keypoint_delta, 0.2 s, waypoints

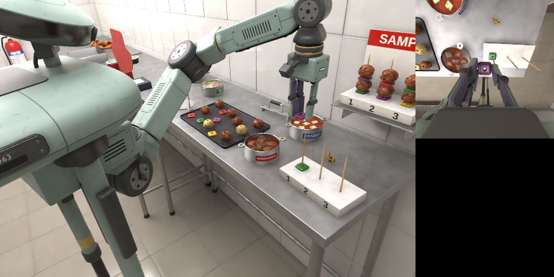R 218 344 667, 0 100 1, 55 1 -83, 28. Base. Camera 536, -5 52 85, 100 10 0

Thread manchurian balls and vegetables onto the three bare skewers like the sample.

R520491441504500495500500504 B500500500
